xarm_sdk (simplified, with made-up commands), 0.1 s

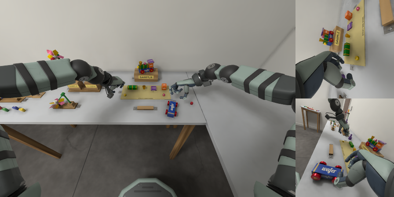R 522 -148 68, -39 34 -85, 56 83 8, 22, tips 14 16 90, 14 64 91, 5 37 62, -8 34 55. L 592 171 52, 19 20 -96, -77 64 -1, 23, tips 14 -15 91, 13 -64 91, 6 -37 62, -8 -34 56. Base. Head 0 47. Camera 134 -1 473, 68 0 -73, 0 -100 0
right.set_servo_cartesian([522.1, -147.8, 67.6, 174.9, -31.1, 148.8])
right.set_gripper_position(234)
right.move_thumb(13.9, 15.5, 89.8)
right.move_index(13.8, 63.7, 91.1)
right.move_middle(5.5, 36.9, 62.2)
right.move_ring(-8.3, 33.9, 55.4)
left.set_servo_cartesian([591.6, 171.3, 52.1, -179.3, 16.0, -129.4])
left.set_gripper_position(241)
left.move_thumb(13.7, -14.9, 90.8)
left.move_index(13.3, -64.2, 91.4)
left.move_middle(5.6, -36.5, 62.2)
left.move_ring(-8.3, -33.8, 55.7)
base.move(0.0, 0.0, 0.0)
head.move(-0.2, 46.8)

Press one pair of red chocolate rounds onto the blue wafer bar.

right.set_servo_cartesian([532.4, -144.5, 69.2, 177.5, -29.3, 156.0])
right.set_gripper_position(230)
right.move_thumb(13.9, 15.8, 89.8)
right.move_index(13.7, 63.7, 91.1)
right.move_middle(5.5, 36.9, 62.3)
right.move_ring(-8.3, 33.9, 55.1)
left.set_servo_cartesian([598.4, 183.9, 48.8, -180.5, 19.1, -130.4])
left.set_gripper_position(240)
left.move_thumb(13.7, -15.0, 90.8)
left.move_index(13.0, -64.5, 91.8)
left.move_middle(5.6, -36.7, 61.7)
left.move_ring(-8.3, -33.8, 55.8)
